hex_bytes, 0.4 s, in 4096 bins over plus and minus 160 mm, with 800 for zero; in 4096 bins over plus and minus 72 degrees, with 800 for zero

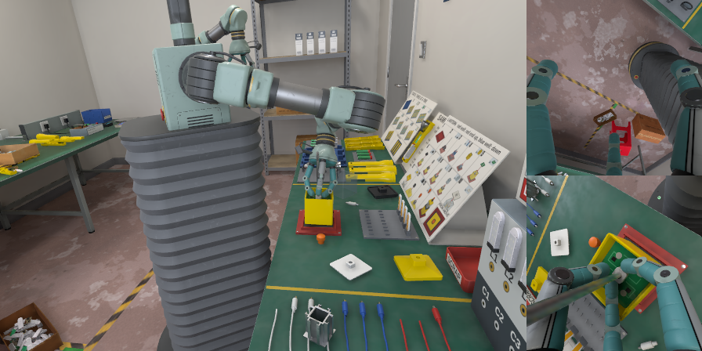R 137 423 899, -24 82 -52, 8 55 83, 19, tips 0 -15 144, 18 8 146, -17 6 145. L -103 100 1494, 0 100 0, 76 0 -66, 142, tips 0 82 147, 71 -41 147, -71 -41 147. Base. Camera 532, -3 37 93, 100 8 0

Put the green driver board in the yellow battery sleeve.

8556C361B800800800D2D800800800800800800800800800806803801800800800000800800800800800800800800800800800800
